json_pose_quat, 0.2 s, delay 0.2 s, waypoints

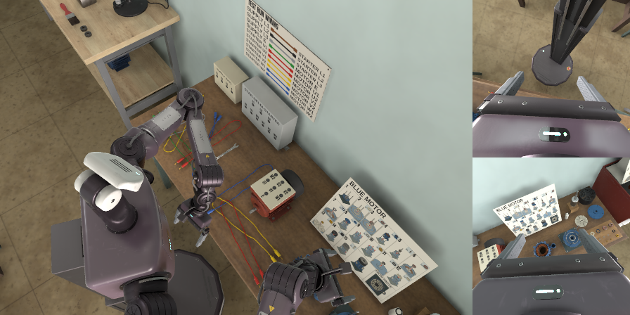R 570 -252 524, 68 0 -73, 0 -100 0, 110. L 184 64 263, -43 -25 -87, -50 86 0, 110. Base. Camera 251 -364 1520, 13 47 -87, 96 -26 0
{"right": {"position": [0.570, -0.252, 0.524], "rotation": [0.001, 0.930, 0.000, 0.367], "gripper": 0.110}, "left": {"position": [0.184, 0.064, 0.263], "rotation": [0.250, 0.252, -0.932, 0.067], "gripper": 0.110}, "base": [0.000, 0.000, 0.000]}

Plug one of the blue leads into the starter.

{"right": {"position": [0.569, -0.252, 0.525]}, "left": {"position": [0.187, 0.073, 0.253], "gripper": 0.070}}
